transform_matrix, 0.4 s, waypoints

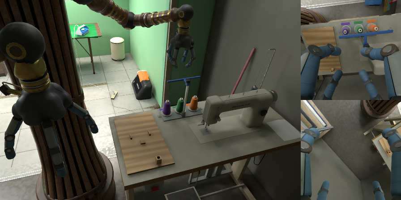R 678 -2 553, 0 0 -100, 0 100 0, 195, tips 0 -110 179, 109 0 179, 0 109 179, -109 0 179. L 212 725 430, 1 0 -100, -50 87 0, 74, tips 0 47 179, 47 0 179, 0 -47 179, -47 0 179. Base. Camera 1165 37 1010, -71 37 -60, 45 89 3
right matrix: -1.000 0.000 -0.002 0.678 0.000 1.000 -0.002 -0.002 0.002 -0.002 -1.000 0.553; gripper: 0.195; thumb: 0.000 -0.110 0.179; index: 0.109 0.000 0.179; middle: 0.000 0.109 0.179; ring: -0.109 0.000 0.179
left matrix: -0.866 -0.500 0.005 0.212 -0.500 0.866 -0.002 0.725 -0.003 -0.005 -1.000 0.430; gripper: 0.074; thumb: 0.000 0.047 0.179; index: 0.047 0.000 0.179; middle: 0.000 -0.047 0.179; ring: -0.047 0.000 0.179
base: 0.000 0.000 0.000

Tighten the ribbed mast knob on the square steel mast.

done
